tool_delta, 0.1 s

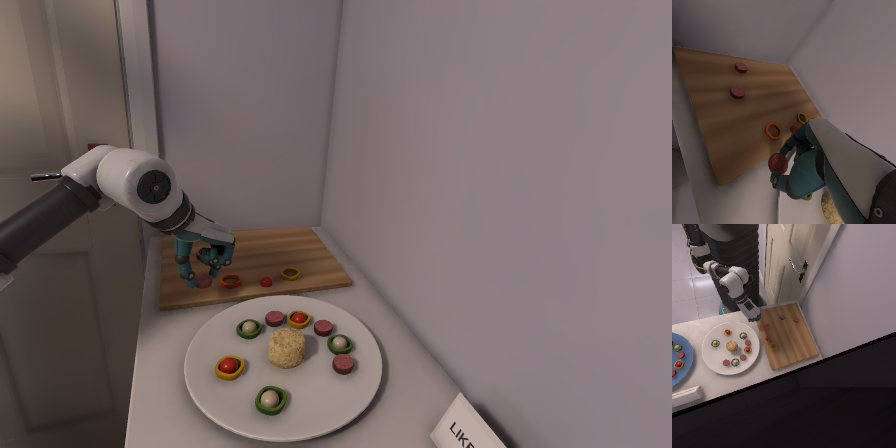R -194 357 555, 0 100 0, 56 0 83, 16, tips 15 24 124, 15 67 126, 7 44 67, -9 40 61, -21 40 54. Base. Camera 432, 4 39 92, 99 -11 0

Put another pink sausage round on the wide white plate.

R446476496500500506485t500506499i501494499m500500499r499500499l500500500 B500500500
